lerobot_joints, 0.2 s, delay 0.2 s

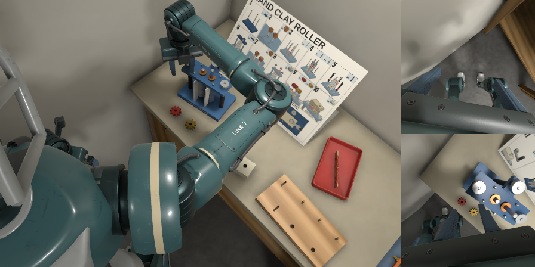R joints 71 48 -70 91 -103 95 32, 503 -275 178, 0 -1 -100, 14 -99 1, 44. L joints -1 9 -41 121 1 -106 30, 295 62 21, 17 -3 -99, -21 -98 -1, 110. Torso joints 416. Base. Camera -110 -255 981, 44 -6 -89, -8 -100 3
{"right_j1.pos": 70.7, "right_j2.pos": 48.3, "right_j3.pos": -70.3, "right_j4.pos": 90.5, "right_j5.pos": -103.1, "right_j6.pos": 95.4, "right_j7.pos": 31.7, "right_grip.pos": 40, "left_j1.pos": -1.4, "left_j2.pos": 9.1, "left_j3.pos": -41.5, "left_j4.pos": 121.3, "left_j5.pos": 0.6, "left_j6.pos": -105.8, "left_j7.pos": 30.5, "left_grip.pos": 100, "t1.pos": 415.6, "forward.pos": 0.0, "left.pos": 0.0, "turn_left.pos": 0.0}

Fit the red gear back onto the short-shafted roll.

{"right_j1.pos": 69.9, "right_j2.pos": 49.4, "right_j3.pos": -72.9, "right_j4.pos": 94.5, "right_j5.pos": -102.8, "right_j6.pos": 93.1, "right_j7.pos": -4.8, "right_grip.pos": 40, "left_j1.pos": -1.4, "left_j2.pos": 9.1, "left_j3.pos": -41.5, "left_j4.pos": 121.3, "left_j5.pos": 0.6, "left_j6.pos": -105.8, "left_j7.pos": 30.5, "left_grip.pos": 100, "t1.pos": 415.6, "forward.pos": 0.0, "left.pos": -0.1, "turn_left.pos": 0.0}
